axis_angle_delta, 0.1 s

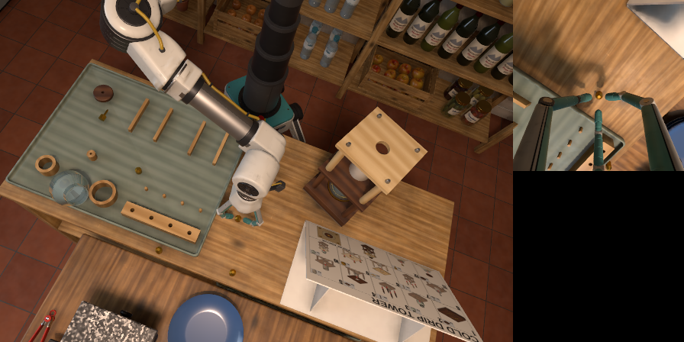R 510 -451 54, -1 0 -100, 73 -69 -1, 32, tips 0 -22 199, 20 11 200, -19 11 200. Base. Camera 709 -683 1037, -27 31 -91, 50 85 15

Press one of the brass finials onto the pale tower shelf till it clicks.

position: 0.0 0.0 -0.9; rotation: -0.09 -0.99 -0.07 0.4; gripper: 3.2; thumb: 0.0 0.0 0.0; index: 0.0 0.0 0.0; middle: 0.0 0.0 0.0
base: 0.0 0.0 0.0
